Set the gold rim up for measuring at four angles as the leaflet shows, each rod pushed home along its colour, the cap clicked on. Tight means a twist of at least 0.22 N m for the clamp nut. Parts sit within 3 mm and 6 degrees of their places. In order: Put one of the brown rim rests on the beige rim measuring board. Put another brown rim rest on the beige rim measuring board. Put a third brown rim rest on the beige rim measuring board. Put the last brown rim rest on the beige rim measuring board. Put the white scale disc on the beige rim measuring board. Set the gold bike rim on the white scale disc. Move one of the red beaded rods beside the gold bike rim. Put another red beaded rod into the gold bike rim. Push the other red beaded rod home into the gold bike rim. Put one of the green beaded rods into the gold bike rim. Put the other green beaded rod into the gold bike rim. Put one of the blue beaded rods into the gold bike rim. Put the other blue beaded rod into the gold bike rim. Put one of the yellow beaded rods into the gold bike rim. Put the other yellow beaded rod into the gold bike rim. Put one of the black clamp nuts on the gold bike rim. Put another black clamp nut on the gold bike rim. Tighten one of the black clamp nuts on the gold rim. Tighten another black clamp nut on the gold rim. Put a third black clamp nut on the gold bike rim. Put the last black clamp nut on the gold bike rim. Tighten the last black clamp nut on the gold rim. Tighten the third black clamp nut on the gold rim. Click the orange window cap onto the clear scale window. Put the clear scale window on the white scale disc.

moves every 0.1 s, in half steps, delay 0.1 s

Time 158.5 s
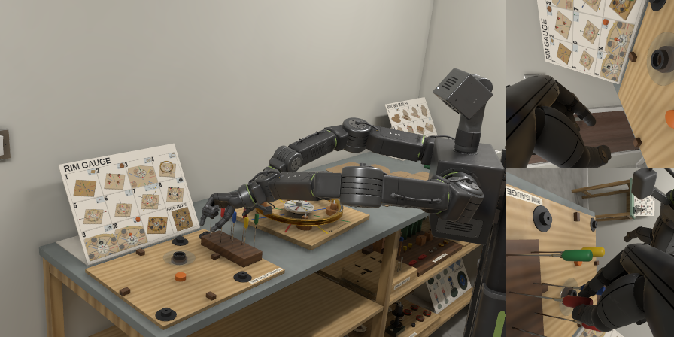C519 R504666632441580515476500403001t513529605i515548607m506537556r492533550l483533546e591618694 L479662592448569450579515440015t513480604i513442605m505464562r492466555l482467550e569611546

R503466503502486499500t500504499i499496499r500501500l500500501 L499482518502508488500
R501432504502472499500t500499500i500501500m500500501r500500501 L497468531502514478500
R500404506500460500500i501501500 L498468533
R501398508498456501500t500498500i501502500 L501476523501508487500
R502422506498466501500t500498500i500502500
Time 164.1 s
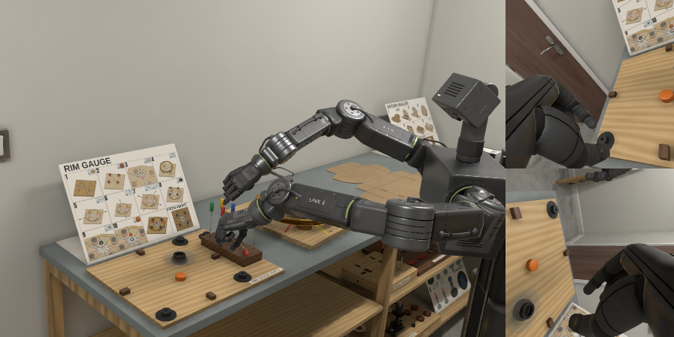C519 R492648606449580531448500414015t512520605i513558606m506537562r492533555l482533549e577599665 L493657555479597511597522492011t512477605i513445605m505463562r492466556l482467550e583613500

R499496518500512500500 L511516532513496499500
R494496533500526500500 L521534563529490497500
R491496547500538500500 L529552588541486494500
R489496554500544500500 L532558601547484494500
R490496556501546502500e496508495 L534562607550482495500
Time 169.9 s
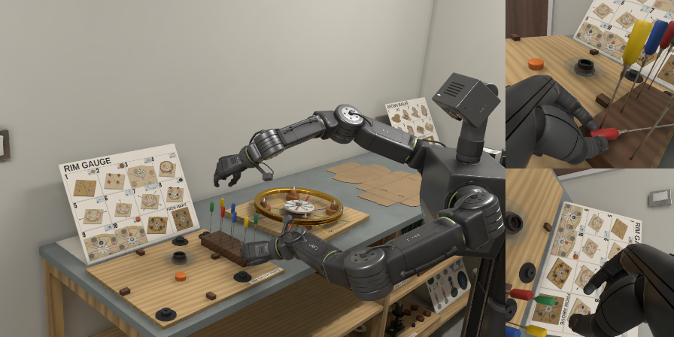C519 R486646633483580558404499472015t512520605i513558606m506537562r492533555l482533549e575602660 L507692615477561576596500529001t514471605i513451605m505463556r492466550l482467545e574653522

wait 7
L506496493
L509492486
L515484473
L518474465
L522462459
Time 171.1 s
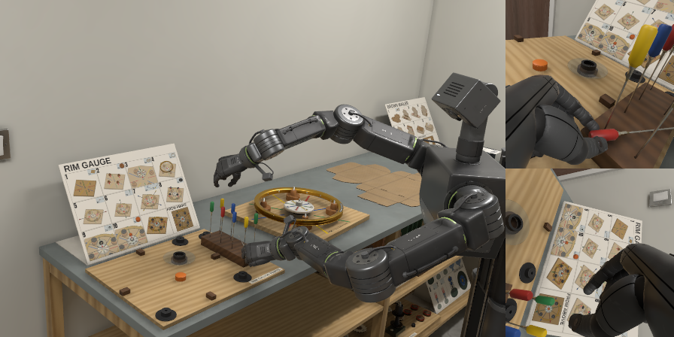C519 R486647633483580558404500472015t512520605i513558606m506537562r492533555l482533549e575602660 L508691612477561576596500530001t513471605i513451606m505463556r492466550l483468546e574653520

L524452458
L519432462e509456458
L516416470e504442462
L510402477e499432470
L510396481
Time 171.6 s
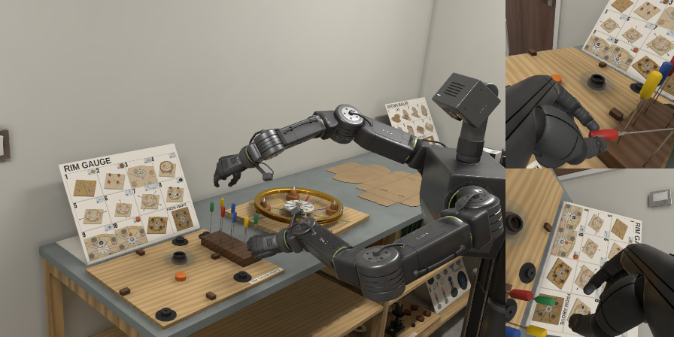C519 R486646633483580558404499472015t512520605i513558606m506537562r492533555l482533549e576602661 L512680604476561576595500530001t513471605i513451606m505463556r492466550l483468546e577646511

L508392482
L509396484
L507424486
L506456493
hold
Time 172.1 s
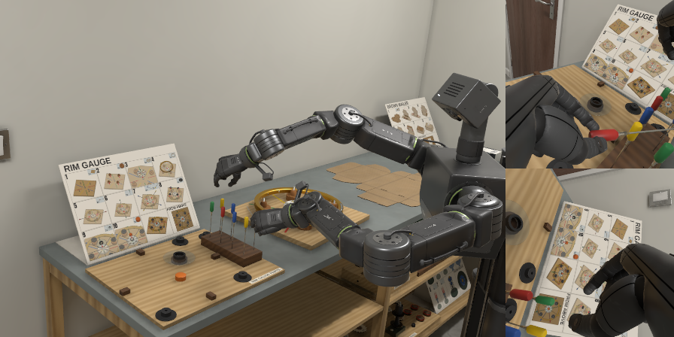C519 R486646633483580558404499472015t512520605i513558606m506537562r492533555l482533549e576602660 L513661601477561576596500530001t513471605i513451606m505463556r492466550l483468546e577635506

hold
hold
hold
R506508504499500498500 L484470481496506500500
R509516507 L463446457493510499500e510448481
R509518507 L438446426489512500500
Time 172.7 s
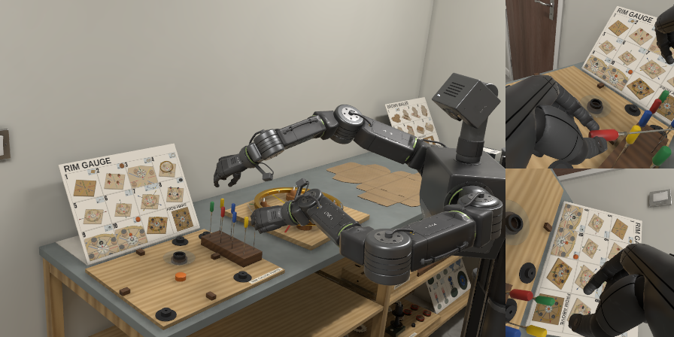C519 R486647633483580558404500472015t512520605i513558606m506537562r492533555l482533549e575602661 L513659600477561576596500529001t513471605i513451606m505463556r492466550l483468546e578633505

L426474411488514498500
L430524416488514498500
L445564432488514498500
L466564458
L485542478
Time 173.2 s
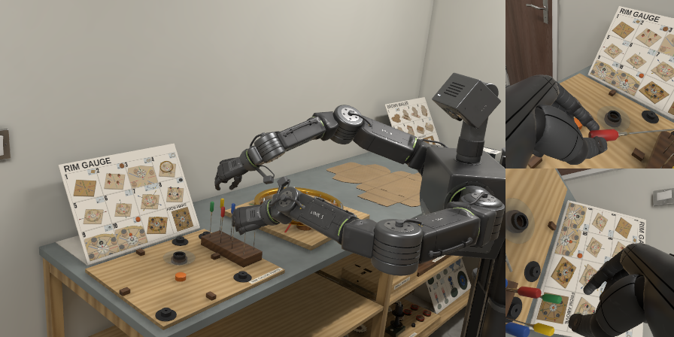C519 R487649633484580558404500472015t512520605i513558606m506537562r492533555l482533549e575602662 L500658585485567573598500520001t513471605i513451606m505463556r492466550l483468546e580627502

hold
hold
L503500503498500501500
hold
hold
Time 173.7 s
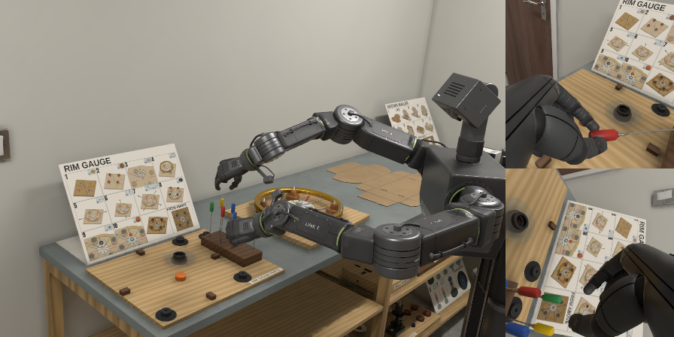C519 R487649633484580558404500473015t512520605i513558606m506537562r492533555l482533549e575602662 L498663582487568572598501518001t513471605i513451606m505463556r492466550l483468546e580628502

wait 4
L503498503
hold
hold
R501530502
R501560502
R501582502501500502500
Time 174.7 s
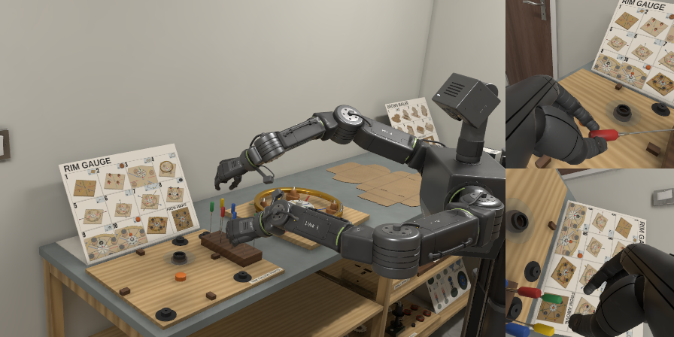C519 R487650633484580558404500473015t512520605i513558606m506537562r492533555l482533549e575603662 L498663583487569571598501518001t513471605i513451606m505463556r492466550l483468546e580628502

R501582502
R503568501e487550501
R503552501
R503534503
hold
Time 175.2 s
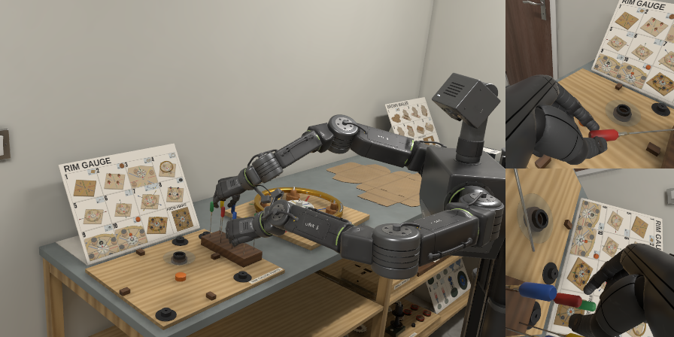C519 R487664633483580558404500473015t512520605i513558606m506537562r492533555l482533549e573611662 L498663583487569571598501518001t513471605i513451606m505463556r492466550l483468546e580628502

R503506501
hold
hold
hold
Rt500503500i500496500
Rt500506500i500493500
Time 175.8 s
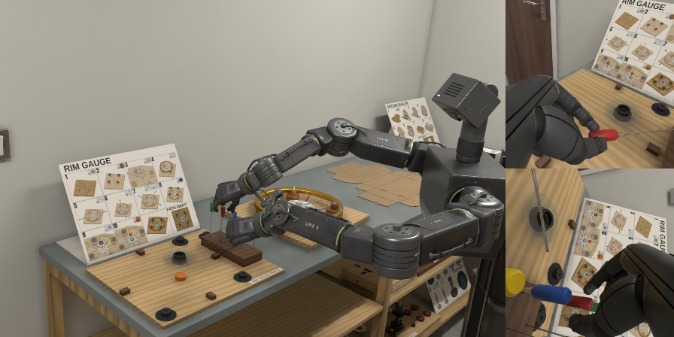C519 R487667633483580558404500473014t512520605i513558606m506537562r492533555l482533549e573613662 L498663583487569571598501518001t513471605i513451606m505463556r492466550l483468546e580628502

hold
Rt500505500i500493500
Rt500505500i501493500
Rt500505500i501493500
Rt500502499i501496499
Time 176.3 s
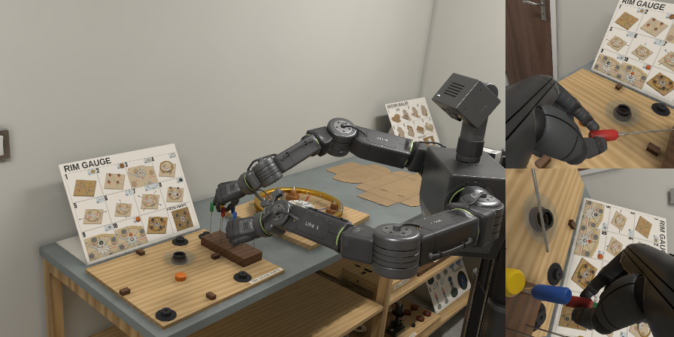C519 R487667633483580558404500473003t512527605i513549606m506537562r492533555l482533549e573613662 L498663583487569571598501518001t513471605i513451606m505463556r492466550l483468546e580628502

Rt501506498i501492497m500500499r500501500
Rt501511496i502488495m500500497r500500498l501500498
Rt502515495i502489495
Rm500500497r500500497
Rm500500497l500500498
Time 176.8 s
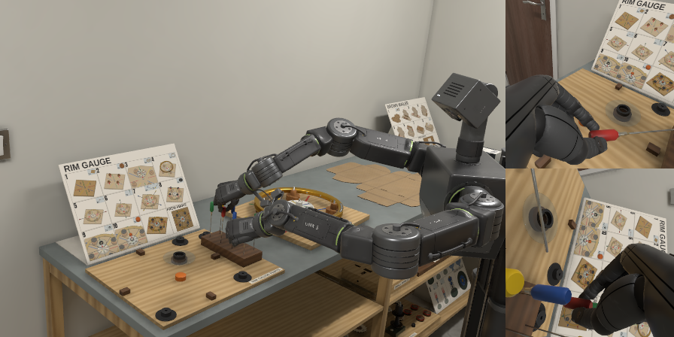C519 R487667633483580558404500473002t513527605i513547606m506537559r492533553l482533548e573613662 L498663583487569571598501518001t513471605i513451606m505463556r492466550l483468546e580628502

Rt501513496i502488495r500500498
hold
Rt501512496m500500497r500500498l501501498
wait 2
Rm500501498r500501498l500500498
hold
R503496503
hold
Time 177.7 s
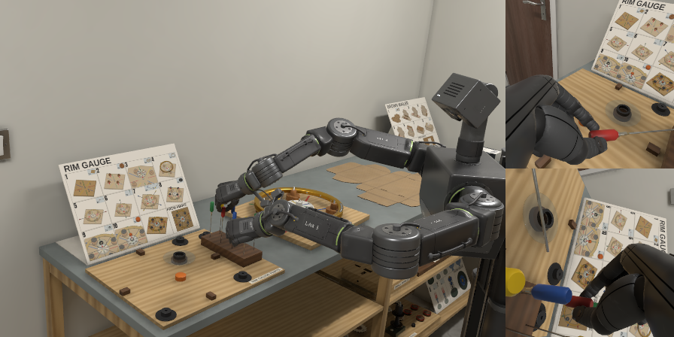C519 R487667633483580558404500473002t513528604i513547606m506538553r492534548l482534543e573613662 L498663583487569571598501518001t513471605i513451606m505463556r492466550l483468546e580628502

Rr500501499l500501500
hold
R503498501
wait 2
R503492501 L497472493498502501500e496480501
R503484503e499498498 L490446485e499464503
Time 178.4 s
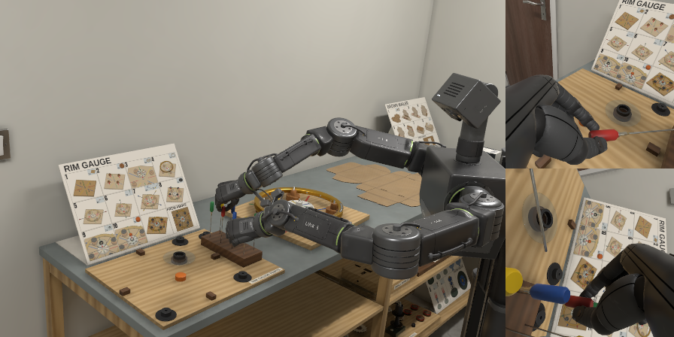C519 R487666633483580558404500473002t513528604i513547606m506538553r492535547l482535543e573613662 L498663583487569571598501518001t513471605i513451606m505463556r492466550l483468546e580628502

R503466503e502490499 L482422477496504500500
R505448502e504482499 L481418475496504500500
R503420501497500499500e507468497 L486438482
R505398502493502499500 L494462491
R515382511485504500500 L499484498
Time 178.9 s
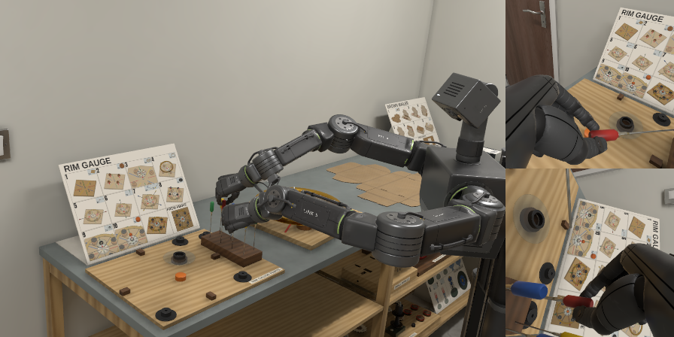C519 R487660633483580558404500473002t512528604i513547606m506538553r492535547l482535543e574609663 L494652579488570570599501515001t513471605i513451606m505463556r492466550l483468546e580621502

R531380524478506498500
R561400545471508499500
R586430565469508497500e549452618
R607460580468510496500e562466639
R614480590468510496500e572480643
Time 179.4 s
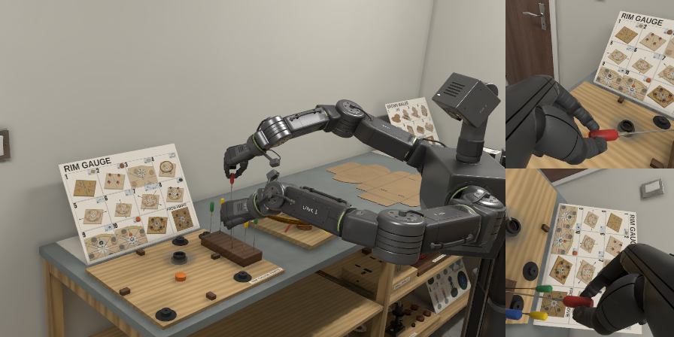C519 R494640638486587547403497476001t512528604i513547606m506538553r492535547l482535543e579599674 L494650578488570570599501515001t513471605i513451606m505463556r492466550l483468546e580620502

R609492601468510496500e579500643
R594496611465510494500e585516636
R560498624465510494500t503512496r499501499e580530619
R526502634465510494500e569540597
R489518634465510494500e548548571
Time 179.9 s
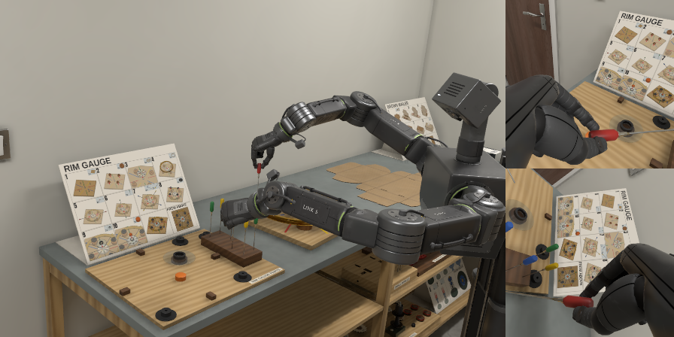C519 R513637656489596527402494483001t512528604i513547606m506538553r492535547l482535543e595598702 L494650578488570570599501515001t513471605i513451606m505463556r492466550l483468546e580621502

R469538627465510494500e532554552
R465572600466510496500e517556536
R473594573469510497500 L502500499500502500500
R487580542476506499500
R495550519
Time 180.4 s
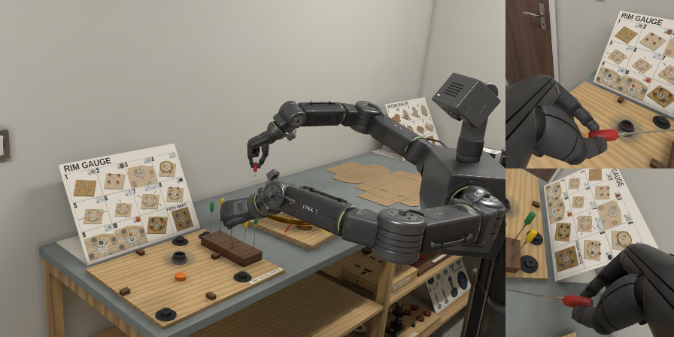C519 R509646678493600505401494491001t513528604i513547606m506538553r491536547l482535543e602608713 L494650579488571570599501515001t513471605i513451606m505463556r492466550l483468546e580621502

R500518506
hold
hold
hold
hold
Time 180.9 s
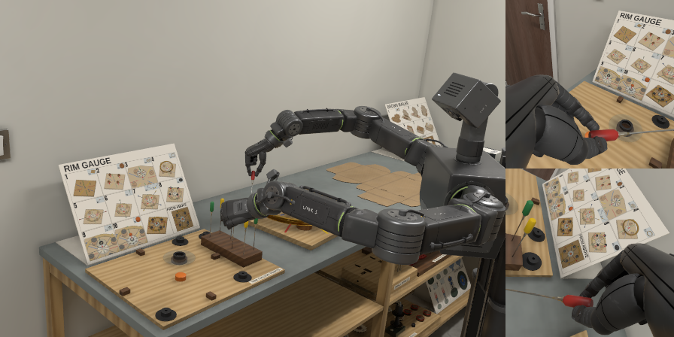C519 R508652680494600498400494493002t513528604i513547606m506538553r491536547l482535543e603611715 L494650579489571570599501514001t513471605i513451606m505463556r492466550l483468546e580621502

hold
hold
R501498497 L503498497
hold
R501500497
hold
L502500499
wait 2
Rt501511496l501499501
hold
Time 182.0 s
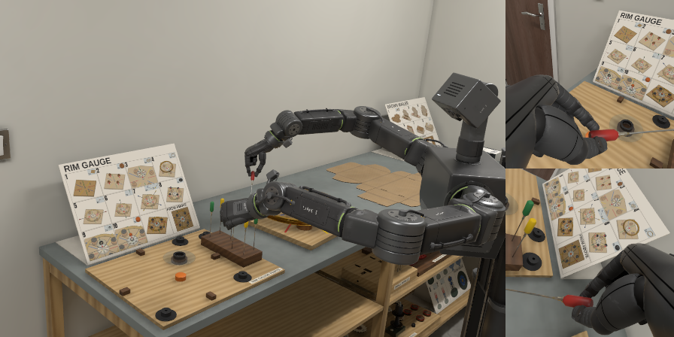C519 R508653680494600498400493493002t513528604i513547606m506538553r491536547l482535543e603611714 L494650578489571570599501514001t513471605i513451606m505463556r492466550l483468546e580621502

hold
Rl501499501
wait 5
B499497498
B495487492
B489473484
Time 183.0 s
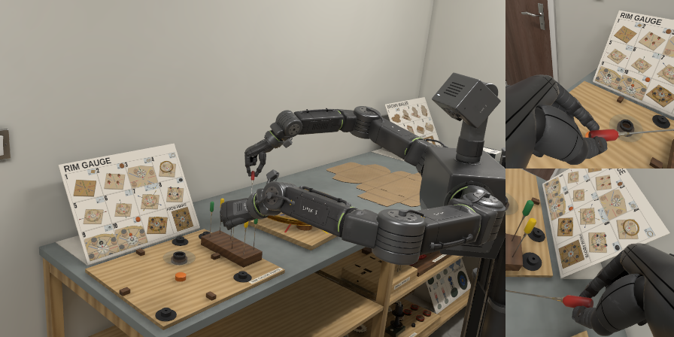C519 R508653680494600499400494493002t513528604i513547606m506538553r491536547l482533544e603611715 L494650578489570570599501514001t513471605i513451606m505463556r492466550l483468546e580621502

B484459476
B480450470
B477444466
B477442465
B478445467
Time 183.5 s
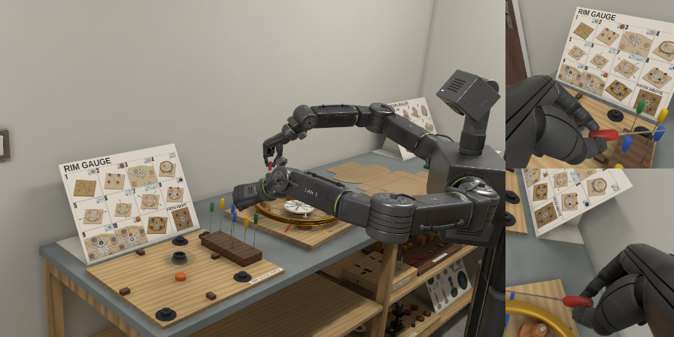C519 R526653714493600499400493501002t513528604i513547606m506538553r491536547l482533544e623611739 L503650614495571571600501505001t513471605i513451606m505463556r492466550l483468546e582621529

B481453471
B485463477
B491477486
hold
hold
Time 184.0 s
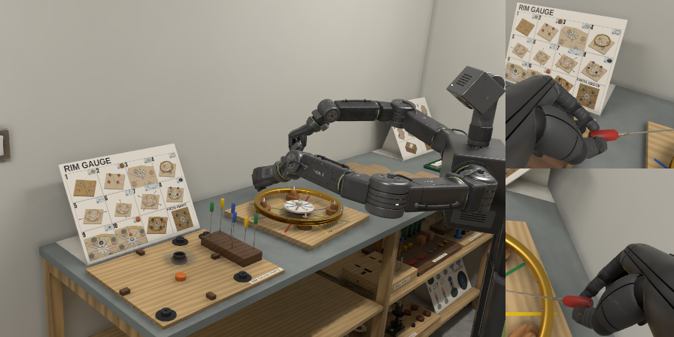C519 R548653747493600499401493511002t513528604i513547606m506538553r491536547l482533544e646611763 L516650650501571570600502496001t513471605i513451606m505463556r492466550l483468546e587621558

hold
hold
hold
hold
hold
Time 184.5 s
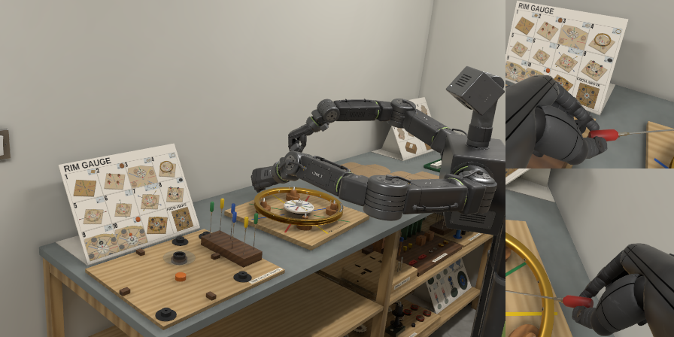C519 R547653746493600500401494511002t513528604i513547606m506538553r491536547l482533544e647611763 L515650648502570571600501496001t513471605i513451606m505463556r492466550l483468546e587621558

hold
R524498533490502502500 L522534489
R550498572479506502500 L545568482
R575500608469508504500 L564598477498498501500
R582504620465510505500 L572606476
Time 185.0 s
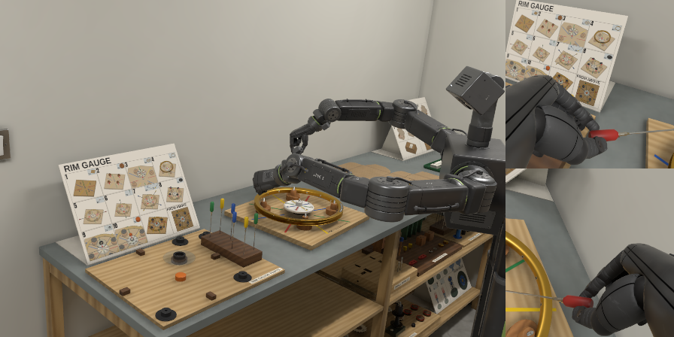C519 R549653750493600496401494512002t513528604i513547606m506538553r491536547l482533544e650613765 L517654647502571571600501497001t513471605i513451606m505463556r492466550l483468546e588622556

R582514620463510504500 L573610473
R579526617461510505500 L571614472
R575544612458512504500 L571614472499500498500e530554467
R572562605457512504500 L569608473e529552471
R563584593457512504500 L553578481e520534481
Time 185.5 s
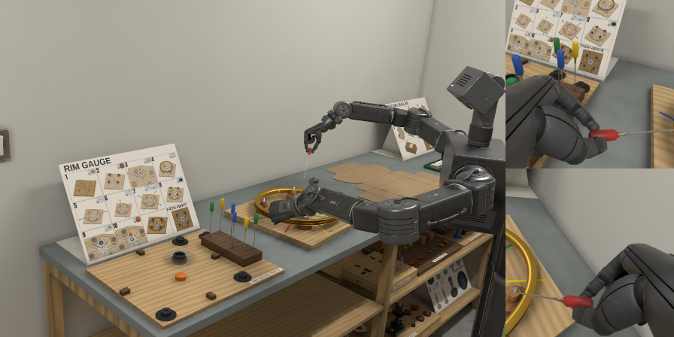C519 R565656772489595471402495520002t513528604i513547606m506538553r491536547l482533544e667621771 L531675642501571570600502498001t513471605i513451606m505463556r492466550l483468546e593633547

R553602578457512504500 Le512522491
R538620558458514504500 L513516495500500500500
R526624537461512505500
R514594520473510502500
R509554507
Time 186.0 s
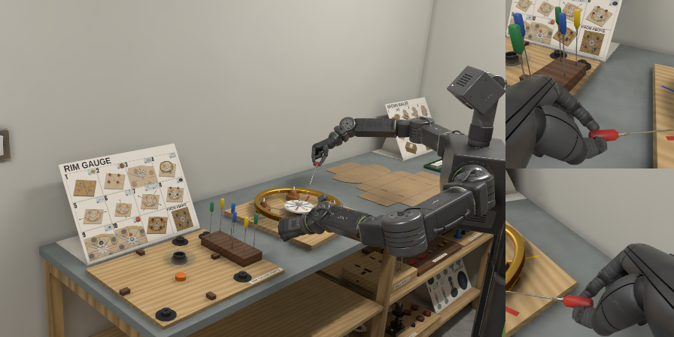C519 R574675786483583446404499529002t513528604i513547606m506538553r491536547l482533544e671630772 L537685640501571570600501498001t513471605i513451606m505463556r492466550l483468546e596638545

hold
R504504499
hold
hold
R497498486499500503500 L503500512496498501500
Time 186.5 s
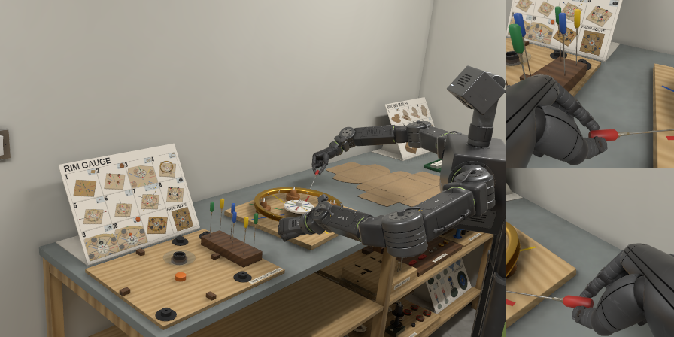C519 R575682787481579441405500531002t513528604i513547606m506538553r491536547l482533544e670633772 L537685640501571570600501498001t513471605i513451606m505463556r492466550l483468546e597638544

R495500476 L504502522494496502500
R494508474 L506512526
R496516480e494502500 L504520520
R497516488e491500499 L503520512
R500510494 L501512504500498500500
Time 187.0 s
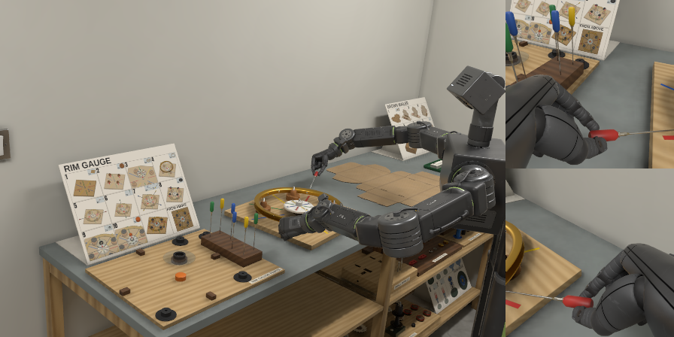C519 R574684785480578441405500531002t513528604i513547606m506538553r491536547l482533544e670633772 L537687643499573568600502499001t513471605i513451606m505463556r492466550l483468546e595640547

hold
hold
L504498499500500500500
L502498499
hold
hold
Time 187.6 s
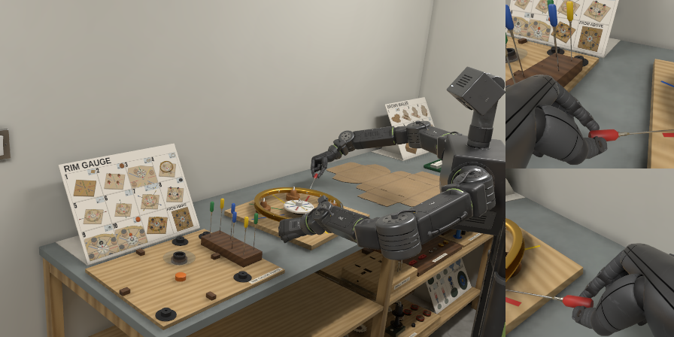C519 R574685784480578441405500531002t513528604i513547606m506538553r491536547l482533544e670633772 L537689644499573568600502500001t513471605i513451606m505463556r492466550l483468546e594641548

L503502501496496500500
L503502501491494499500
L503502503491494499500
L503500501494496500500
hold
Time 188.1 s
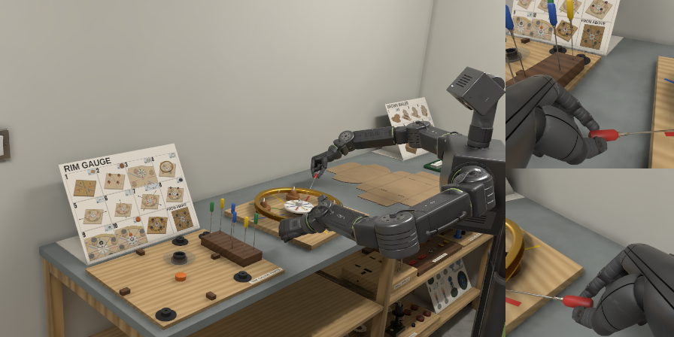C519 R574685784480578441405500531002t513528604i513547606m506538553r491536547l482533544e670633772 L537689645497576565600501502001t513471605i513451606m505463556r492466550l483468546e594641549

hold
hold
L503502497492494501500
L503504497486490501500
L504504499486490503500
hold
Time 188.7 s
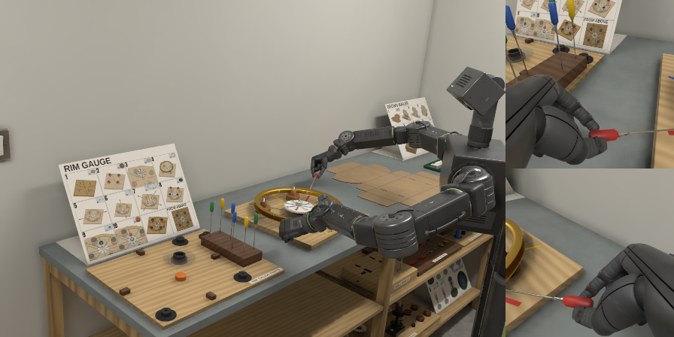C519 R574685784480578441405500531002t513528604i513547606m506538553r491536547l482533544e670633772 L538690644495578562600502505001t513471605i513451606m505463556r492466550l483468546e593641550

hold
hold
hold
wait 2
R500484496 L503482497513500499500
R501474493 L503466497526500500500e514496481
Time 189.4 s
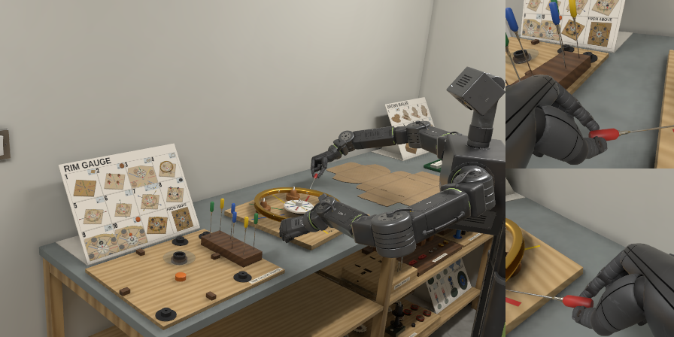C519 R574685784480578441405500531002t513528604i513547606m506538553r491536547l482533544e670633772 L538690644493580559600504508001t513471605i513451606m505463556r492466550l483468546e592642551

R501472493 L503466497526500500500
hold
hold
hold
hold
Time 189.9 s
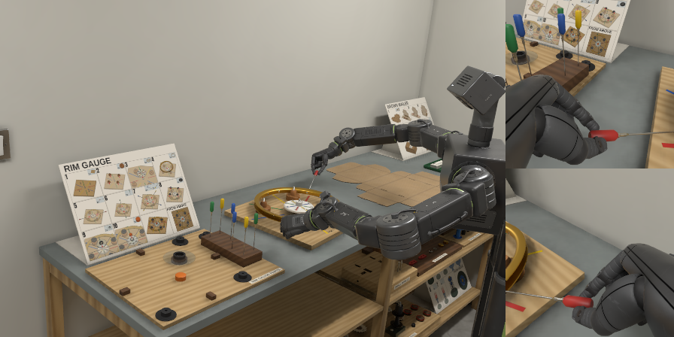C519 R574682783480578441405499531002t513528604i513547606m506538553r491536547l482533544e670631772 L538685644493573568600502508001t513471605i513451606m505463556r492466550l483468546e594641548

hold
hold
R502498495502502499500 L503498501502506499500
R500500494 L500496504502510499500
R499500492 L499496507502510499500
